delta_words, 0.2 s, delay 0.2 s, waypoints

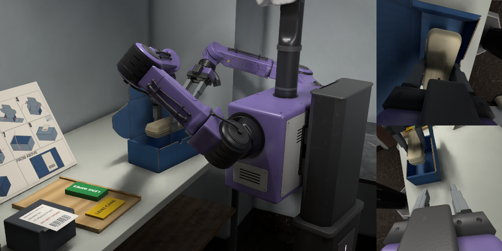R 8 468 1709, -47 64 -61, -78 2 63, 50. L -70 511 1492, 0 100 1, 78 1 -62, 61. Base. Camera 1475, 0 33 95, 100 -1 0

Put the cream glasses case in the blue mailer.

R right 0 tipaway 0 L right 1 down 37 close 10 B500500500
